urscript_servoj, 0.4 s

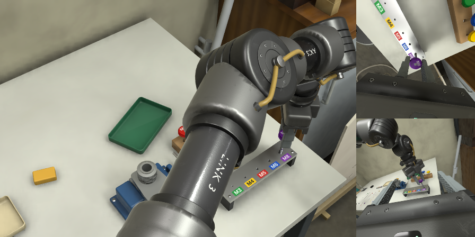R joints 19 41 -17 118 -37 -1 -113, 543 -163 228, 56 83 -7, 80 -56 -21, 110. L joints 97 -15 -131 46 -60 34 -114, 629 4 99, 0 0 -100, 100 -2 0, 29. Torso joints 745. Camera -6 208 856, 66 2 -75, 5 -100 1
servoj([0.3275, 0.7148, -0.2995, 2.0525, -0.6471, -0.0124, -1.9700]) # right
rq_move(0) # right
servoj([1.6855, -0.2621, -2.2946, 0.7989, -1.0552, 0.5849, -1.9887]) # left
rq_move(188) # left
set_torso([0.745])

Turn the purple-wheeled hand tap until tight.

servoj([0.3298, 0.7156, -0.2989, 2.0519, -0.6483, -0.0123, -1.9678]) # right
servoj([1.7485, -0.2799, -2.4714, 0.8976, -0.8323, 0.6858, -2.7999]) # left
rq_move(199) # left
